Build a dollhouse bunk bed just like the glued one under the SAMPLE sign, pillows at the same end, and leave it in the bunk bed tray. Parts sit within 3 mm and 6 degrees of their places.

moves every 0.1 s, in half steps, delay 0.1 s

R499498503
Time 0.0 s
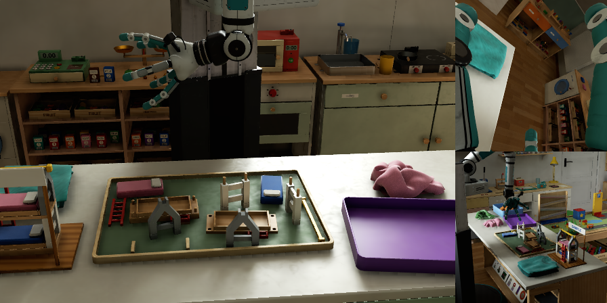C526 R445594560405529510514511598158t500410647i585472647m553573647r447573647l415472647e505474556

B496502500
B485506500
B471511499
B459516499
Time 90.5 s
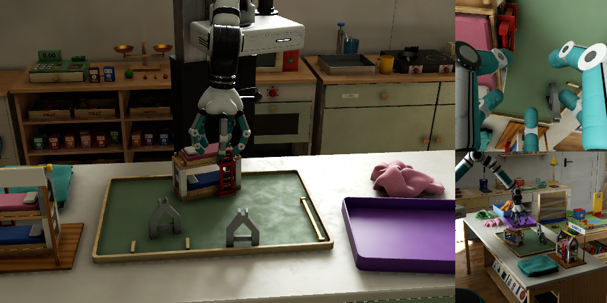C526 R491633531494598481467480408072t500456647i542487646m525536646r475535646l458487646e499499614

R462494451475434514500
R462496446487430522500
R460500441497426531500
R459502439509426539500
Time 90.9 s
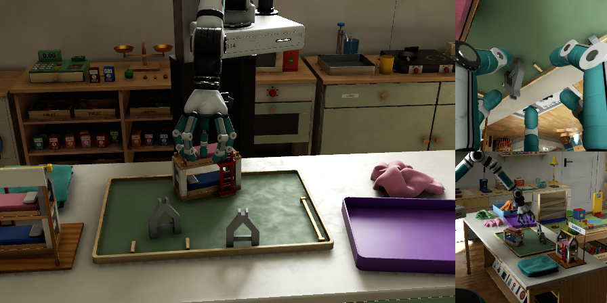C526 R483633519494594467521469407073t500455647i543487646m526536646r474536646l457486646e496502612

R462504440518430547500
R465508443525436554500
R466512447531442559500
R471526453531452552500
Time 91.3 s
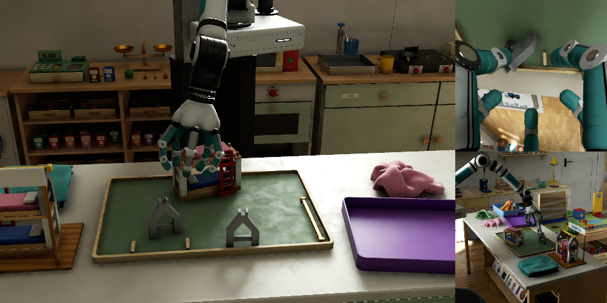C526 R475635506472593477569502427073t500455647i543487646m526536646r474536646l457486646e498514602

R477544464527462543500
R485550478520476529500
R495540491
R498522501
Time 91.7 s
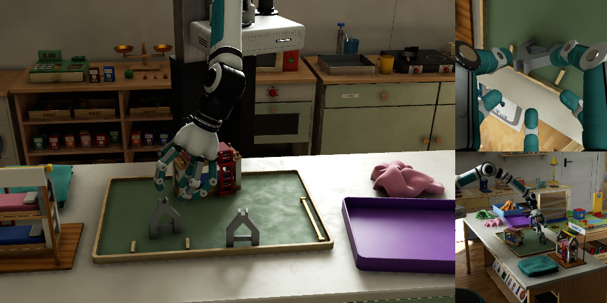C526 R471644501457589483578527444073t500455647i543487646m526536646r474536646l457486646e500528594

R501506504498500501500
R501500504
hold
Rt500501500m500499500
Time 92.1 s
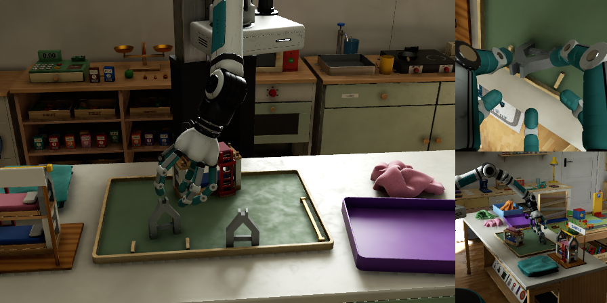C526 R471645501457588483578527444073t500455647i543487646m526536646r474536646l457486646e501528593

R494510500t500504500i497501500m498497500r502497500l504501500
R487526499t500507500i493502500m496494500r504494500l507502500
R481538495t500510500i490503500m494492500r506492500l510503500
R478542493t500511500i489503500m493491500r506491500l511503500
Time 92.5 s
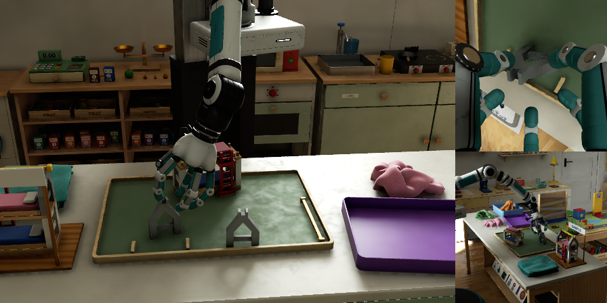C526 R469650500457588483578527444060t500462647i537488646m522531647r478531646l463488647e499533592

R481538495t500511500i489503500m493490500r506491500l511504500
R483530496t500511500i489503500m493490500r506491500l511504500
R490516497t500511500i489503500m493490500r507491500l511504500
R496506501t500511500i489504500m493491500r507491500l512504500
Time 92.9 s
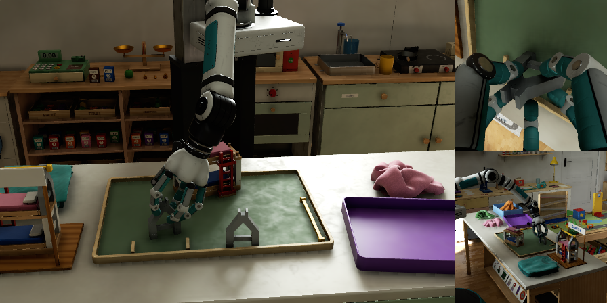C526 R465657499457589483578527444034t500475647i525492647m514521647r485521647l475493647e498539590

Rt500502499i498501499m499498498r501499499l503499498
Rt500503496i495503495m499494495r502498496l507498495
Rt500506494i492504493m498490493r503495495l511497493
Rm498491496l510498495
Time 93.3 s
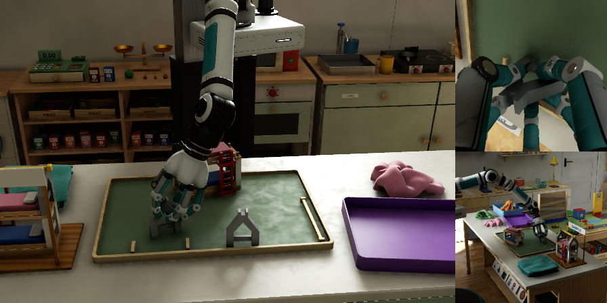C526 R465658499457588483578527444026t500477646i522492645m510518645r489516643l478496645e498539590

Rt500508497i492505496r503495498
Rm500492498r502498499l509497497
Rt500508497m501492498l509496497
Ri492505496
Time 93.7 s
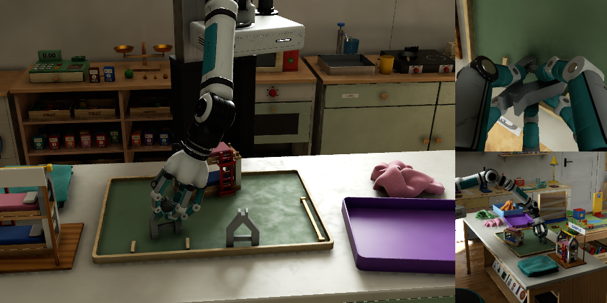C526 R465658499457588483578527444022t500478646i521492645m509518645r492512641l479496645e498539590

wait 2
Rt500508496i491506496m502491497l509494497
hold
R500486504497506497500
R501470508493518492500
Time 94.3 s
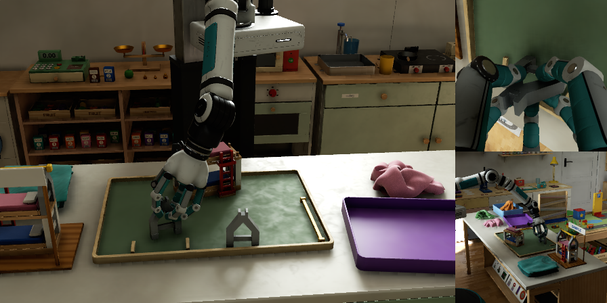C526 R465658499457589483578527443022t500478646i521493645m509518645r492512641l479496645e497538590

R501464519485540482500
R500470528478564472500t499508496i491507494m503491497l509493497
R500474534474578467500
R500474534474584465500
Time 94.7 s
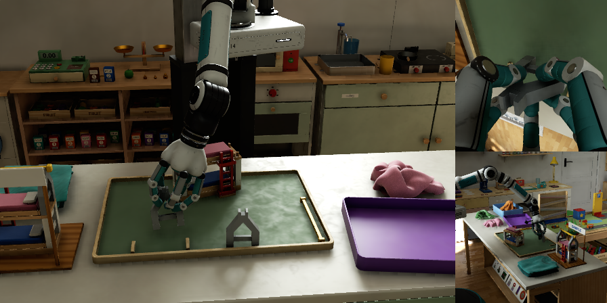C526 R466651503465593485555508417022t500478646i521493645m509518645r492512641l479496645e495530593

R501476536476586466500t499508496i491507495m504491498
R501476536480586465500
R501476536483588466500
R500476534483588466500
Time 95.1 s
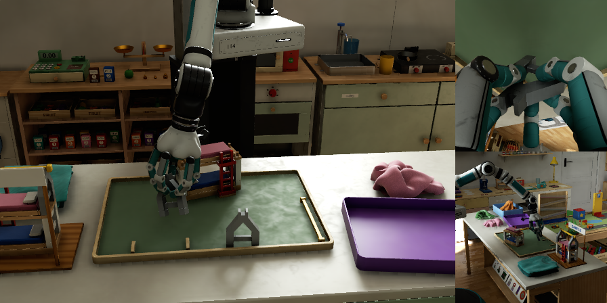C526 R466647509478597486502487401022t500478646i521493645m509518645r492512641l479496645e491523597

R500478534485590467500
R501476536487590466500
R501476536490590468500
R501476536492590469500
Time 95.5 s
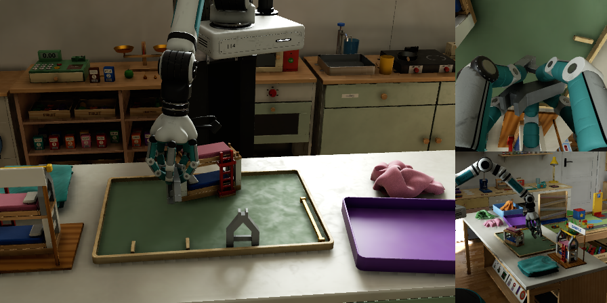C526 R467642517495599484430485430022t500478646i521493645m509518645r492512641l479496645e487513604

R499478537494590468500
R501478536496590467500
R501476536496592467500
R504476537498592467500
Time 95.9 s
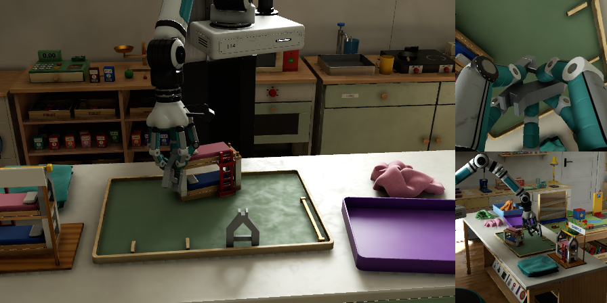C526 R467638524506598480401504490022t500478646i521493645m509518645r492512641l479496645e484506610

R502478538500592466500
R501478536501590465500
R501478536503590464500
R503478535503590464500
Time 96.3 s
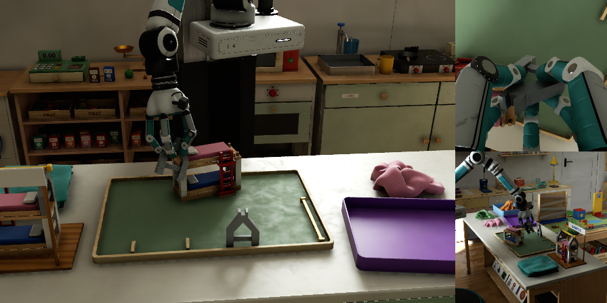C526 R468633532515595472421528554022t500478646i521493645m509518645r492512641l479496645e482500617

R504478537503590464500
R504476537505590464500
R504476537507588463500
R501478536507588463500
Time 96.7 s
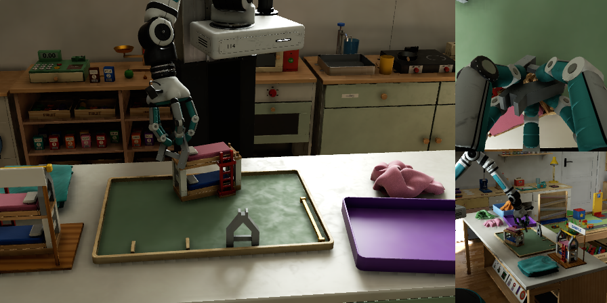C526 R468629538518592465472539588022t500478646i521493645m509518645r492512641l479496645e482495623

R501480536507588463500
R503482535507586463500
R504494526504562473500
R501514514503530486500
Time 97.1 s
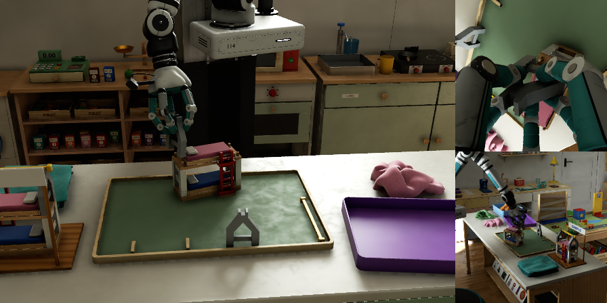C526 R469625546518589457548530583022t500478646i521493645m509518645r492512641l479496645e483490631

R500518506
R501508502500502500500
R501500502
hold
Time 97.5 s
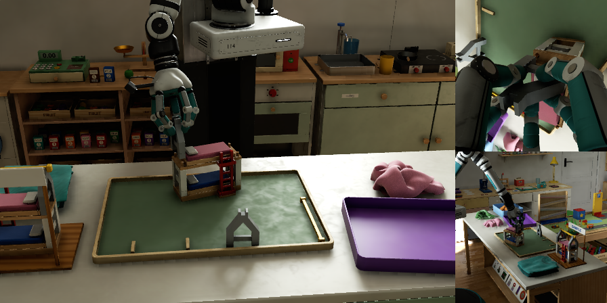C526 R469628547518588457556527578022t500478646i521493645m509518645r492512641l479496645e483490629

hold
R501502502
R503506501
R503508501498500501500
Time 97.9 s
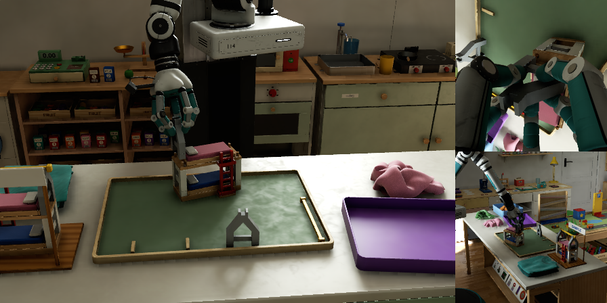C526 R469629547518588457555528579022t500478646i521493645m509518645r492512641l479496645e483491629

R500510500
R501510502
R500508500
R501508502
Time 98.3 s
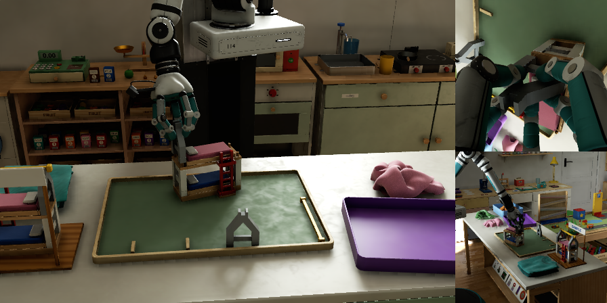C526 R469631546517588456555528578022t500478646i521493645m509518645r492512641l479496645e482492627

R501510502
R501510502
R501510502
hold
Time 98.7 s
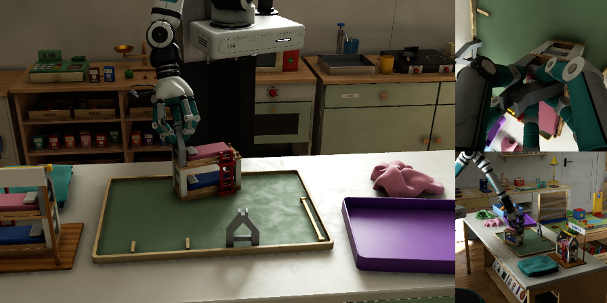C526 R469633546517588456555528578022t500478646i521493645m509518645r492512641l479496645e481493626

hold
R501498502
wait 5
Rt499504498i495505498m501496499l505498499
Rt500501500i499500500m500499500l501500500
Rt500499500i501500500m501500500r500501500l499500500
Rm501500500r499501500
Rt500499500i501500500m502501500l499498500
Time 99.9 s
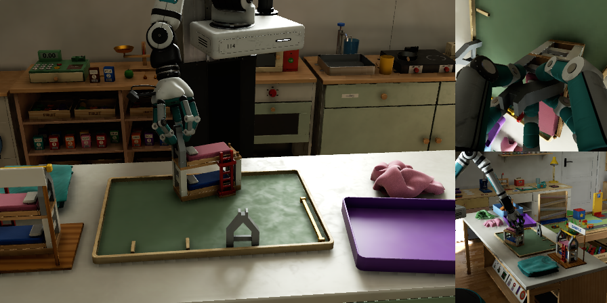C526 R469633546517588456555528578024t500476646i522492645m509519645r491512641l478497645e481493626

Rt500499500i501500500r499502500l499498500
Rt500495500i505499500m504504500r497504501l496497500
R501496502t500490500i511498500m510509501r492510503l490494501
R501484502t500487500i514497501m512511501r489514504l486492501
R499466503t500488500i513496501m511511501r489515504l487494501
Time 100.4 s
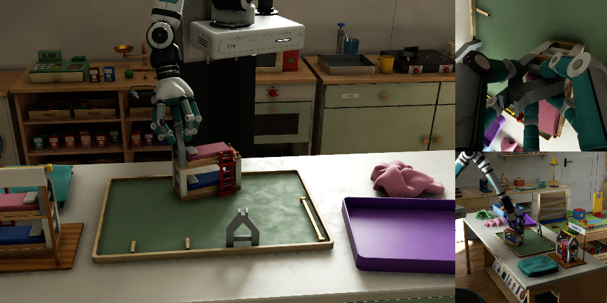C526 R469632546517588456555528578045t500466646i532490646m517526646r485521644l469491646e482493626

R499442503t500489501i512496501m509510501r490514503l488495501
R503424497499498498500t500493500i507497500r493510501l493497500
R516426475502482499500i503499500
R532442449504464500500t500499500r498503500
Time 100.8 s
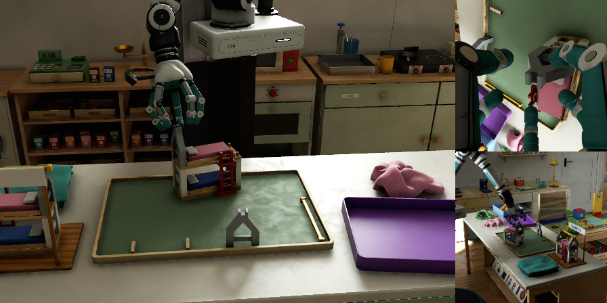C526 R471618544520588457551528581071t500456646i542486646m526536647r475535646l458486646e485487634

R548470424508448503500l499500500
R559490408510438505500
R562498401512434508500
R562498401511434513500
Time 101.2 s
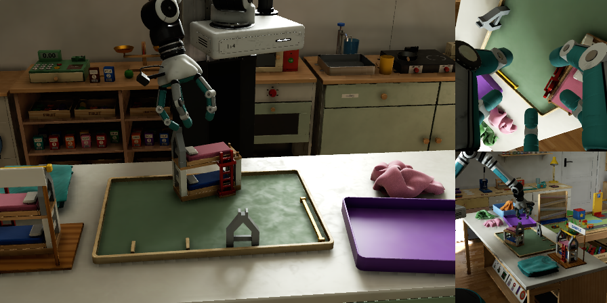C526 R483615526531592475511523597073t500456647i542486646m526536647r474536647l458486646e487496620

R564496404510436520500
R563496407509440522500
R559496415507450523500
R555498421506458526500
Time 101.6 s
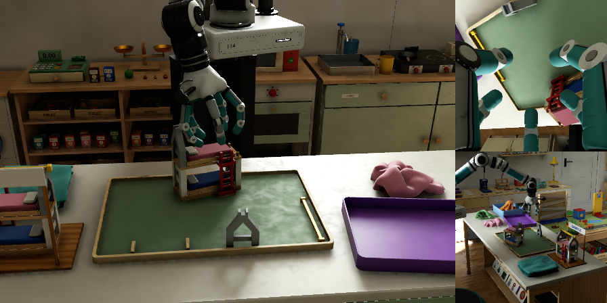C526 R494615509524597493470514594073t500456647i542486646m526536647r474536647l458486646e491508607

R551500427504462526500
R547516434501468525500
R543530438499474524500
R530558456498482518500
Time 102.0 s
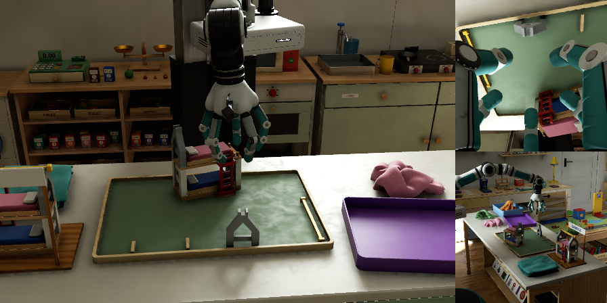C526 R505619493504600501443502582073t500456647i542486646m526536647r474536647l458486646e503532592

R514590482499492509500
R503600497
R500592500497500499500
R500570500496500500500
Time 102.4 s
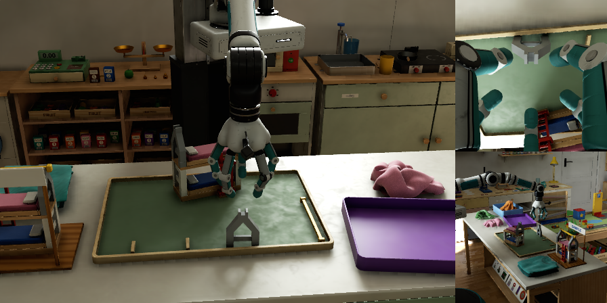C526 R507636490500600501440499580073t500456647i542486646m526536647r474536647l458486646e505544588

R499546503
R499520503
R499506503
hold
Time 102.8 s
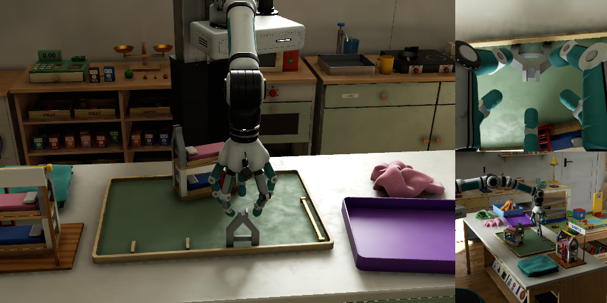C526 R507645490500600500440500580073t500456647i542486646m526536647r474536647l458486646e505550587

hold
R501514502t500503500i498501500m499498500r501498500l502500500
R501530502t500506500i495502500m497495500r503495500l505501500
R500542504t500509500i492503500m495492500r505493500l508503500
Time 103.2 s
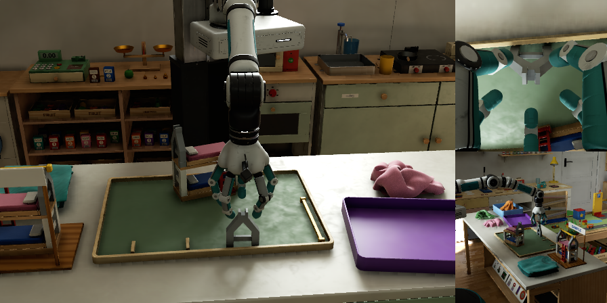C526 R507647490500600500440500580070t500457647i541487646m526535647r475535647l459486646e505551587

R499542503t500510500i490503500m494491500r506491500l510503500
R499538503t500511500i489503500m493491500r507491500l511504500
R501528502t500511500i489503500m493491500r507490500l511504500
R501514502t500511500i489503500m493490500r507490500l511504500
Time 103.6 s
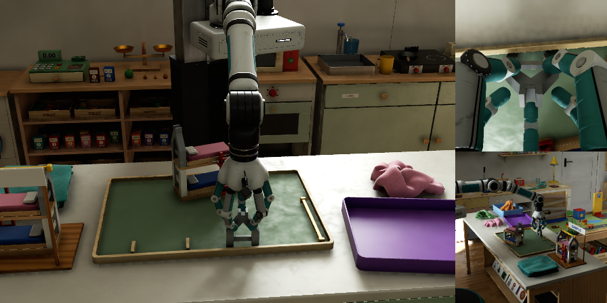C526 R507657490500600500440500580043t500472647i528491647m518524647r483524647l471491646e505559586

Rt500510500i489504500m493490500r507491500l511503500
Rt500499500i495502500m497495500r503496500l505501500
R500498504i501500499m497494499r503496499l507500499
Rt500506497i494502497m498494497r502497498l505499497
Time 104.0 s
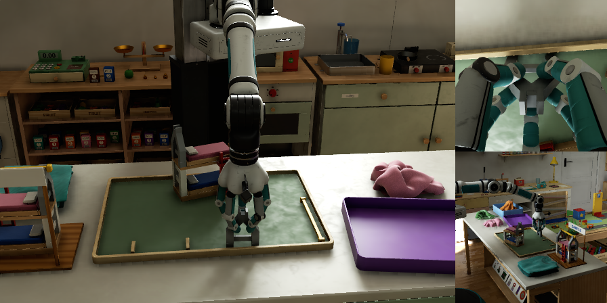C526 R507657490500600500440500580030t500474647i523491648m512519648r488516647l477494647e505559586

Rt500512496i490505495m496492495r505494496l508501496
Rt500515495i485507493m495490494r507491494l510502495
Rt500512495i486506493m497489494l511499495
Rl512496495
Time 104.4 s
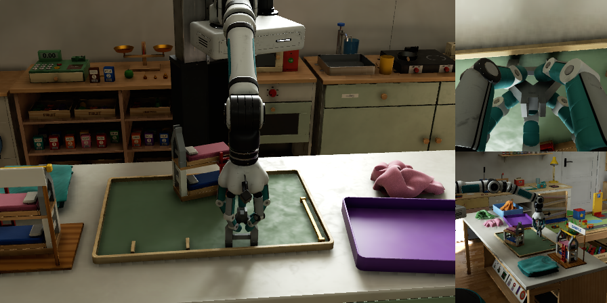C526 R507658490500600500440500580016t500480646i517492645m506517645r494509642l480499645e505559586

Rt500508496i491507495m502489497r501498499l511494496
Ri495508497l511493496
hold
Ri497509498m503491498r500497499l510491497
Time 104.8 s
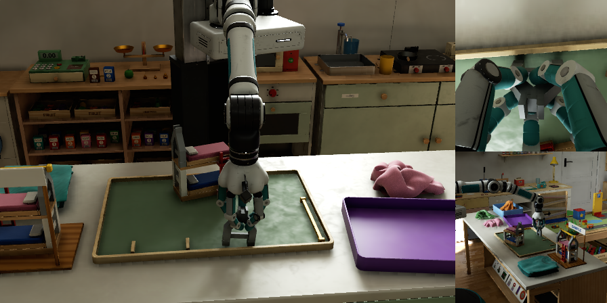C526 R507658490500600500440500580015t500480646i514492644m506515644r494509642l481500645e505559586

R499494503
R499478503i497510497m504491497r500497498l510490497
R501458502
R501442502
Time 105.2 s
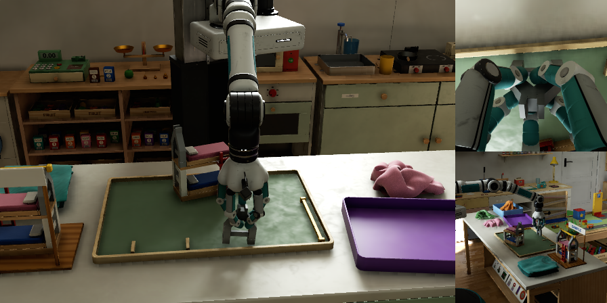C526 R507653490500600499440501580015t500480646i514492645m505515644r493508642l481499645e505556586

R499434503t499508496i498511496m505491498r501497498l511490496
R499430503t499507497i499510498m506492499r500498499l509490498
R500430504t499506498i501508499m506494500r499499500l507491499
R500430506500496500500t499506497l507491498
